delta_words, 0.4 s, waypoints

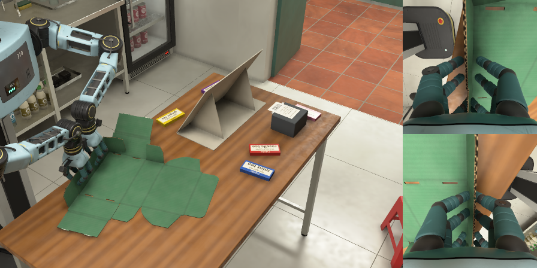R -441 1156 1240, 1 100 0, -96 1 28, 0, tips 18 -5 130, 19 7 129, -19 7 130, -19 -6 129. L -409 1154 1350, 3 100 0, 95 -3 -30, 20, tips 19 18 131, 19 -18 131, -19 -18 131, -19 18 131. Base. Camera 1984, 0 61 79, 100 0 0

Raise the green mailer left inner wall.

R right 0 tipaway 0t500520488i500462467m500462465r500535472 L right 1 down 1 tipaway 0 close 6t500495500i500505500m500505500r500495500 B500500500
